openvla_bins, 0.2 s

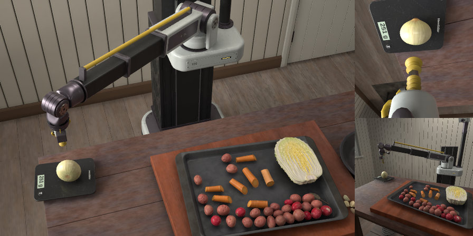R -389 87 1710, -5 67 74, 96 -18 22, 40. Camera 1482, 0 -70 -71

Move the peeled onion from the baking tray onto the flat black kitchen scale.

128 125 125 128 128 128 255
